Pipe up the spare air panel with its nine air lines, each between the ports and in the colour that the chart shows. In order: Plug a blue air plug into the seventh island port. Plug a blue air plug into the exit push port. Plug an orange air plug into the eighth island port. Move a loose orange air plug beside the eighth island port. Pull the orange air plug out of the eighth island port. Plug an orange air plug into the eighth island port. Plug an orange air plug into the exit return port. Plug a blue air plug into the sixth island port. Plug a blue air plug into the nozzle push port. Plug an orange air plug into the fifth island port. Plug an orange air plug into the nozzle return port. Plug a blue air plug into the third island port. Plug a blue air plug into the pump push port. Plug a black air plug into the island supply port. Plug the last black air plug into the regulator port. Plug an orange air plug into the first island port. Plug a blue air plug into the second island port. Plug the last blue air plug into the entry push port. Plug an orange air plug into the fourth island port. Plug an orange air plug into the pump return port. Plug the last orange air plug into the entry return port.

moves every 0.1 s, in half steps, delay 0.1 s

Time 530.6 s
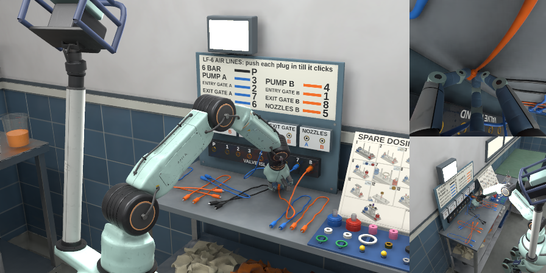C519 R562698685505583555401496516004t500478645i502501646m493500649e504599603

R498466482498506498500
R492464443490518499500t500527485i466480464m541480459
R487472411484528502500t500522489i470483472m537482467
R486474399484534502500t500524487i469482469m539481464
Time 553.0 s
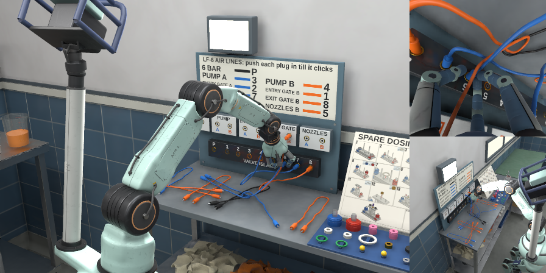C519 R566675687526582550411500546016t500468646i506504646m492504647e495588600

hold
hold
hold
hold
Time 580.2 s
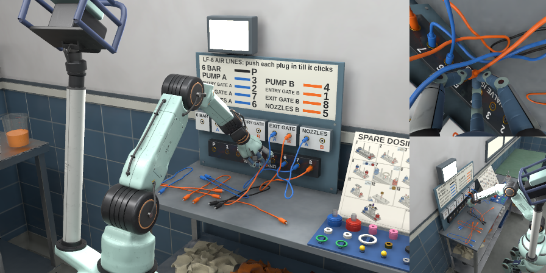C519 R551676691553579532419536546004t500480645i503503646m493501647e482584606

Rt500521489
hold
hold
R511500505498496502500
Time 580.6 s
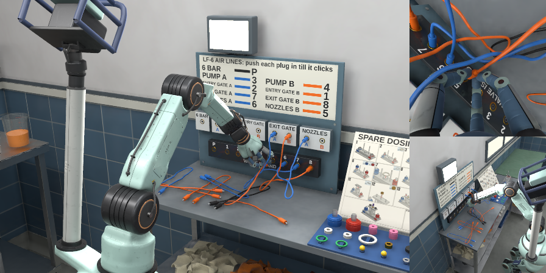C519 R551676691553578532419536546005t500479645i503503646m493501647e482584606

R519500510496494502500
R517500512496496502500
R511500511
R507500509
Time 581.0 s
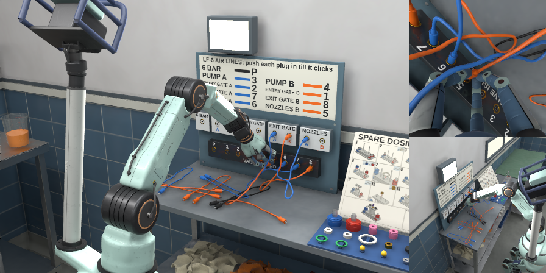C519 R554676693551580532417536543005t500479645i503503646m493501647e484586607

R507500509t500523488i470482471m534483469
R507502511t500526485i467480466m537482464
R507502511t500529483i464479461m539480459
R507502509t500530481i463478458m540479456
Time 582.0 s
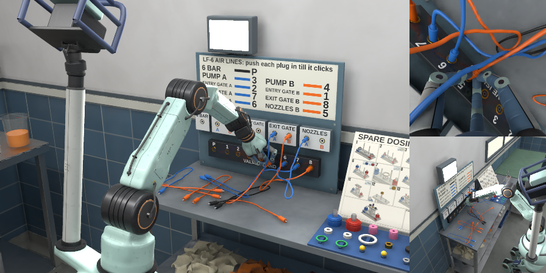C519 R555676695551580532417536543003t500481644i503503646m494501647e484588609

R509500505494496505500
R509502507496496502500
R509502507
R507502509
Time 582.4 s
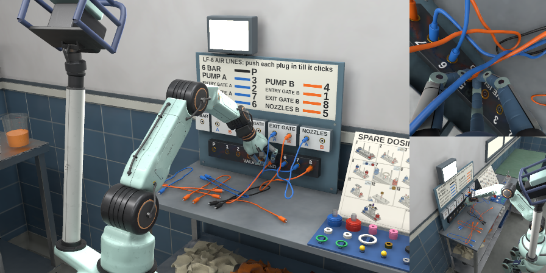C519 R556676695549582530416535540003t500481644i503503646m494501647e485589609

R509502511
hold
R511504513
hold
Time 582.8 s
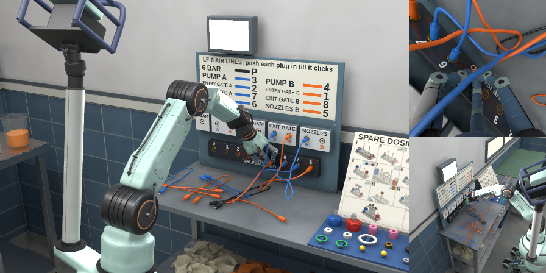C519 R556676695549582530416536540003t500481643i503504646m494502647e485589610

Rt500525485i465478462m538480461
R507504507t500522489i468480468m534481467
R504504504t500518492i471482474m531484473
R502504500i472482475m530484474
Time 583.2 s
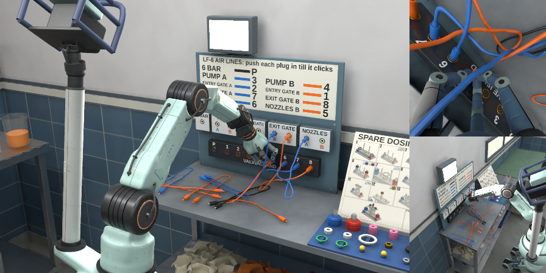C519 R556676695549582530416536540003t500482643i503504646m495502647e485589609

R502504500
R502504500
Rt500515493i476485480m526487479
Rt500512495i480487484m523489483
hold
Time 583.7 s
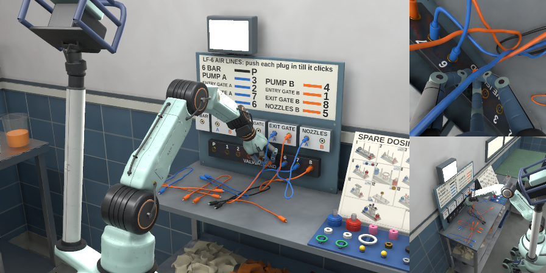C519 R555676695549582530416536540004t500480644i503504646m494501647e485588609

Rt500494500i499498498m503500498
Rt500482499i502500499m499503499
Rt500484498
Rt500485499i501499499m501502499
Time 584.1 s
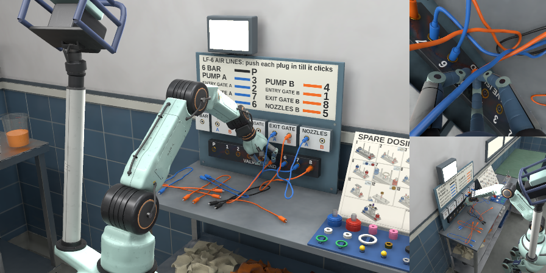C519 R556676695549582530416536540014t500470644i505504646m492503647e485589609

Rt500499501i500498499
Rt500505502i500496498
Rt500507502i499494498
Rt500505501i499493498
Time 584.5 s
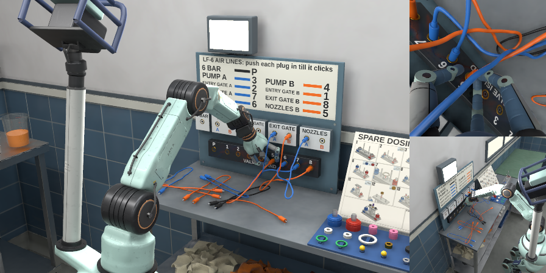C519 R556676695549582530416536540018t500465644i506505646m492504647e485589609

Ri498492498
Ri498492498
hold
hold
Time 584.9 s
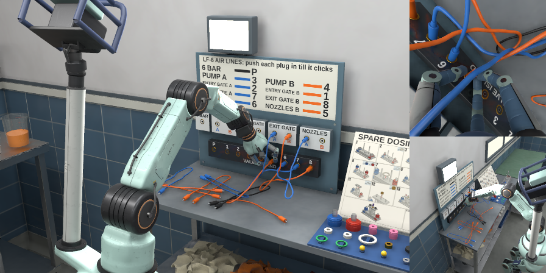C519 R555676695549582530415535540014t500470645i506502646m492504647e485589609

Ri497495498
R497492494i497496498
R491482489i497497498
R469470487i498498497
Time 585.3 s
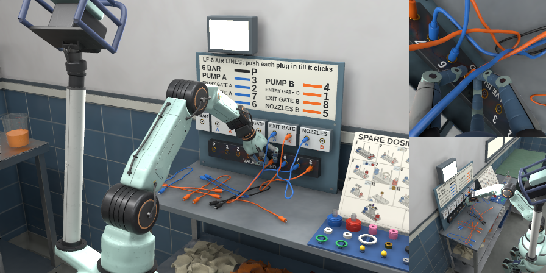C519 R555675695549582530415535540014t500470645i505502646m492504647e485588609

R439462490
R420460482i500502500
R417462458t500499501
R425466435500502502500i501503501
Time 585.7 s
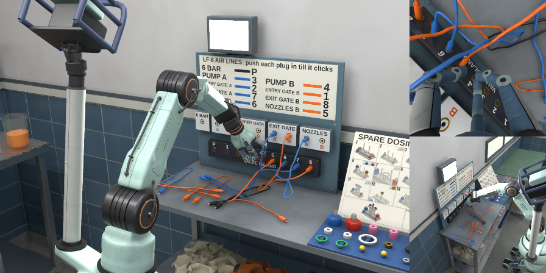C519 R542668691549582531416536540013t500470645i505501644m492505647e478580604

R434466420502508504500t500499501i500502501
R448466423509522507500
R461464430515540513500t500499500
R474468438522554514500
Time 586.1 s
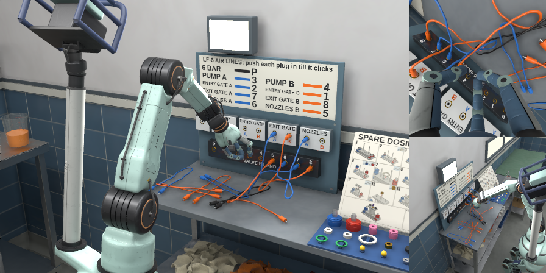C519 R527659673550582529422528556015t500468646i506503646m492505647e467566586

R480472446523562512500
R487478447521566510500
R491486447519566508500
R498494444517566506500
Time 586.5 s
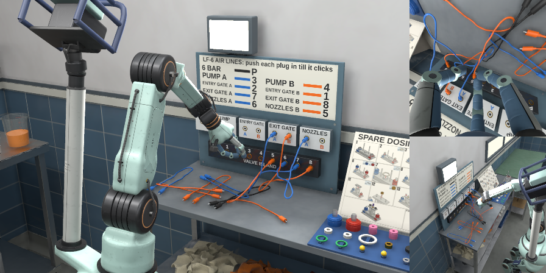C519 R524654660555582517456511589016t500468646i506503646m492505647e463562579

R512506436515568505500
R525514429512568503500
R535520428510564501500
R541526427508562499500
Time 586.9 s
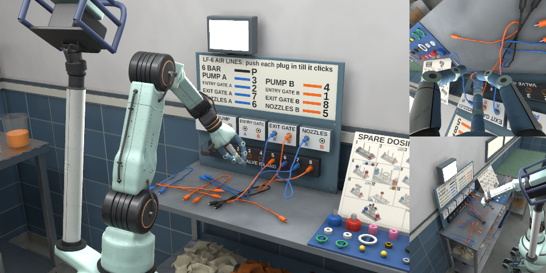C519 R529657645557582498504500600016t500468646i506503646m492505647e464562578

R547530427506562497500
R551532430506562497500
R555536432506562497500
R558544440502560498500
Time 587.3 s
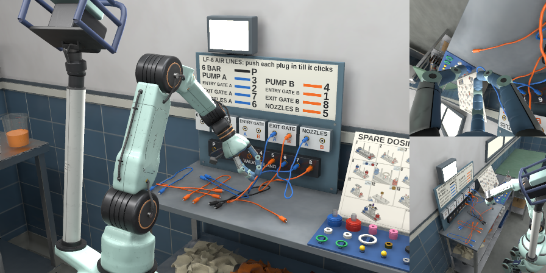C519 R538663631553582479543496590016t500468646i506503646m492505647e468564581

R562554453500562500500
R565564469500560500500
R566572481500556498500
R560578496500542498500
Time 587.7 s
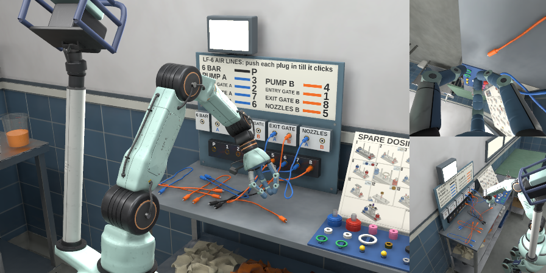C519 R551675621538582458578495562016t500468646i506503646m492505647e480573591

R551582511500522498500
R534566517
R520542516500500500500
R509520513
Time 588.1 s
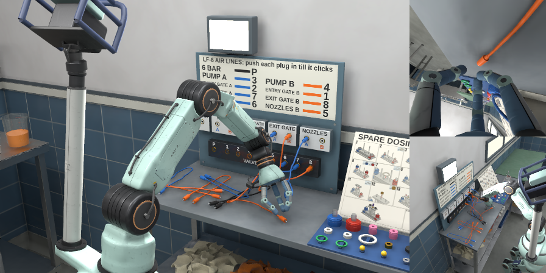C519 R560690623532582452587495549016t500468646i506503646m492505647e493587601

hold
hold
hold
R499502508502504498500
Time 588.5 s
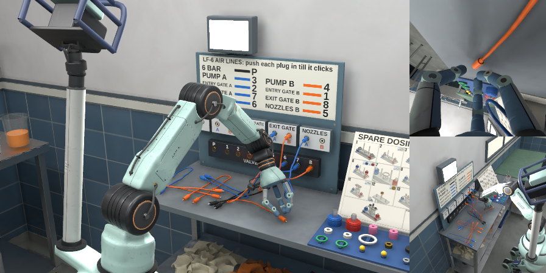C519 R561692624532582452587495549016t500468646i506503646m492505647e495590603

R497506514502510498500
R497512512
R498516504
R500518500
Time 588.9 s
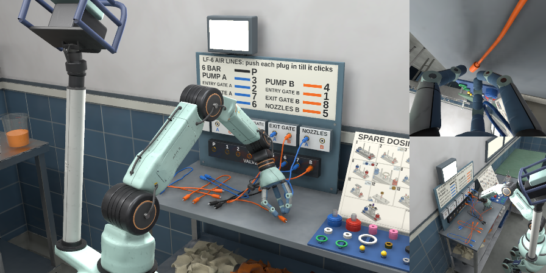C519 R561694626530582451589494545016t500468646i506503646m492505647e495592604

R500518498
R498520498
R498520498
R498512500
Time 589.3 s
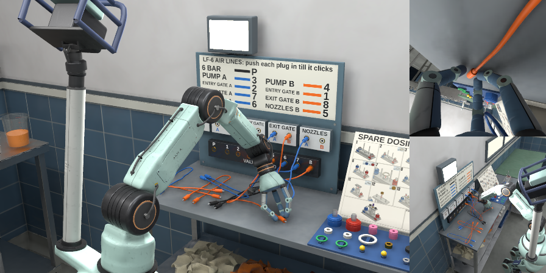C519 R560698626530582451589494545015t500468646i506503646m492505647e496594606

R500510500t500500501
R502510502500500500500
Rt500499503
hold
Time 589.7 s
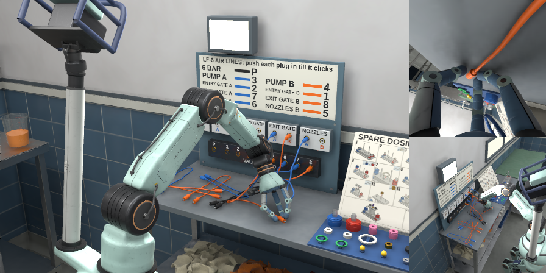C519 R560698626530582450589495545015t500469646i506503646m492505647e496594606

hold
R502510500t500498501
Rt500507499i497499501m505497499
hold
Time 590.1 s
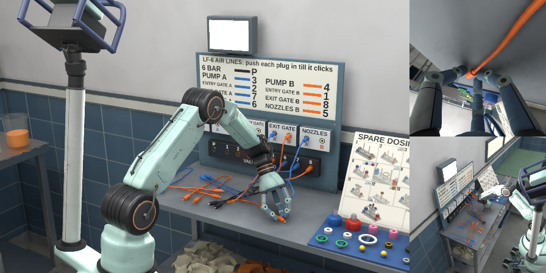C519 R560698626529582450589495545014t500470647i506503646m492505647e496594606

Rm505497499
Rt500506500i495498500m507496499
Rt500501500i499500500
Rt500508497i490495494m513494492
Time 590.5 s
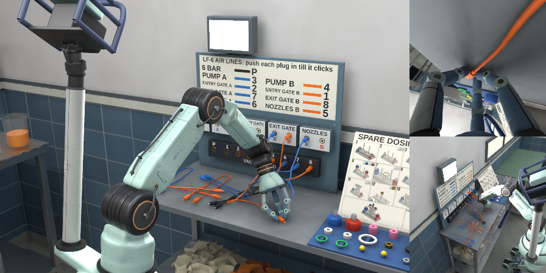C519 R560698626530582450589495545010t500474647i504502648m492503649e496594606

R504512500t500523490i473486478m530484476
Rt500534481i462479461m540478458
Rt500535479i460479456m542479454
hold
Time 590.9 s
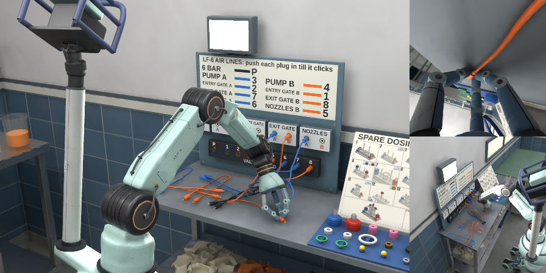C519 R560698626530582451589495545005t500477646i503500646m494500648e496594606

hold
hold
R502488500
R500466496
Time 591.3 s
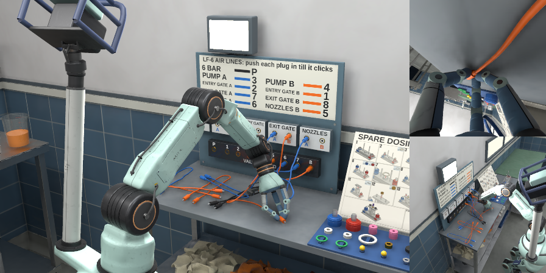C519 R560697626530582451589495545004t500479645i502501646m494500648e496594606

R500436482500500500500t500530483i463479460m540480458
R501414470498498502500t500524487i468481469m536483467
R511402471498482502500t500523489i470482472m534484470
R520404480498462502500t500525487i468482469m536483467
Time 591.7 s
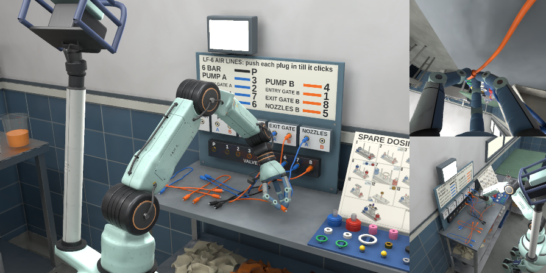C519 R561681621532582452586496550004t500478645i503501647m494500648e491583598

R521412486496446502500t500523488i469482471m534484470
R517418486496434502500
R513426489496428502500
R509432493496428502500t500527486i466481467m537482465
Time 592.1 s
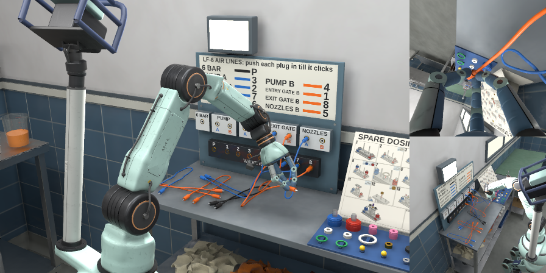C519 R565663618549582470554498584005t500478645i503501647m494500648e481570585

R511440505498430502500t500530483i464479461m540481459
R514448515500432502500t500532480i461478456m542480454
R518456520500436500500
R521460524498438500500t500527485i465480465m538482463
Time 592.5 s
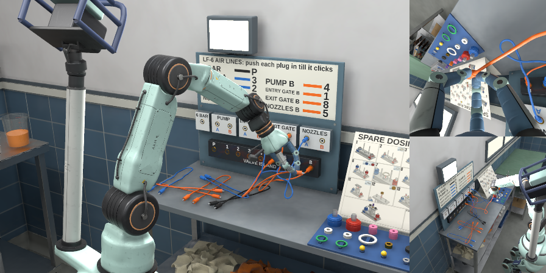C519 R568651622557582497507499600004t500479645i502502647m494500648e472563574

R519470524498442500500t500522489i470482472m534484470
R518476522500448500500
R520482522500450500500
R518488522500452500500t500523488
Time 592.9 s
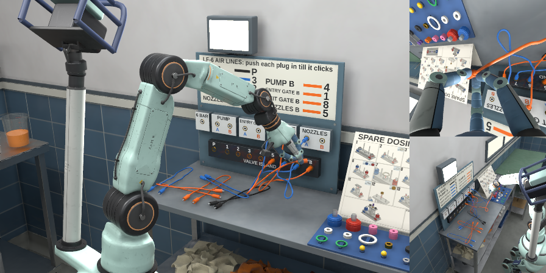C519 R572645627554582519467500594005t500479645i503502647m493500648e472562571

R516494522500454500500
R514496523500454500500
R515498525498452500500
R515498531500448500500
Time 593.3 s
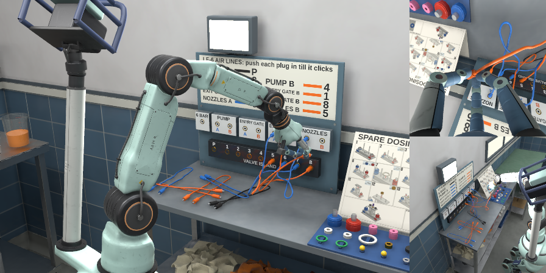C519 R575644632546582534440500580005t500479645i503502647m493500648e475563572

R520498542500446502500
R530498557500446502500t500525487i468481469m536483468
R544504574500462500500t500528484i465479463m538482462
R555510585t500531482i462478458m541480457
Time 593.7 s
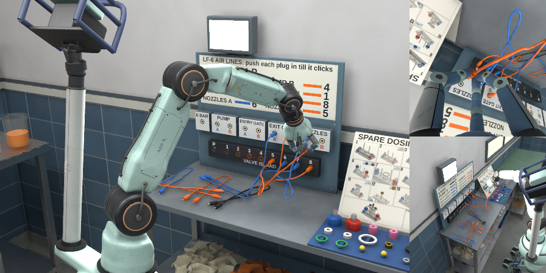C519 R580644643529583548415499552004t500479645i503502647m493500648e486569575

R555512587500494500500t500532481i461477456m542480454
R548512579
R534508555
R519504530
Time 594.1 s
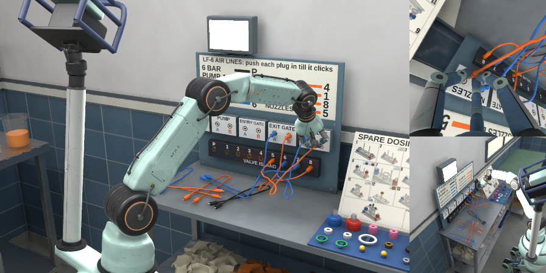C519 R591646661526583549412499548004t500480645i502502647m493500648e500582585

R507498513t500529483i463478460m540480458
R502500504t500524487i468481469m536483467
Rt500522489i470481472m534484470
hold
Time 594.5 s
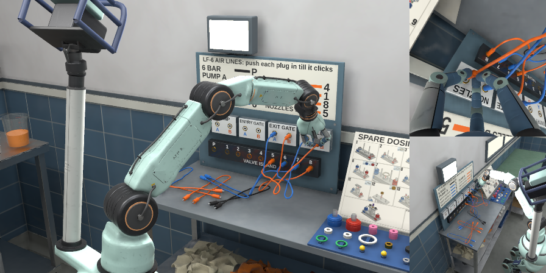C519 R593646663527583549412499548004t500479645i502502647m493500648e503586588

hold
Rt500523488
Ri469482471
R504498504500492500500
R507496509498486502500
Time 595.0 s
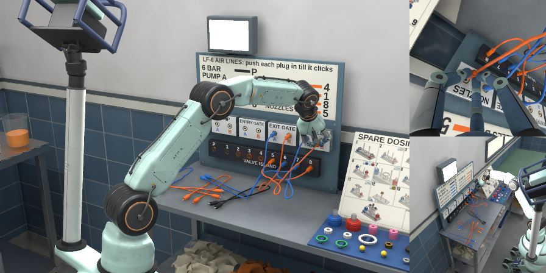C519 R593646663526583550412499548004t500479645i503502647m493500648e503586588

R507498511498490502500
R507500511
R505500512
R507500511
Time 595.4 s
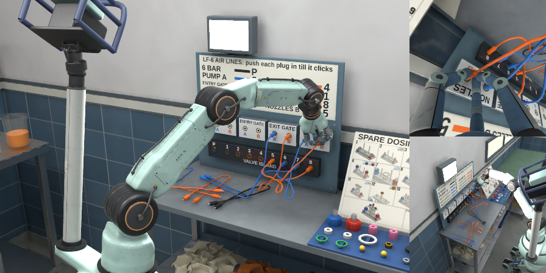C519 R595646666523584550409499543004t500479645i503502647m493500648e507591590

R507500511t500524487i468481469m536483468
R507502511t500527484i465479463m538481462
Rt500530482i462477458m541480457
R505502510t500531481i461477455m542479454
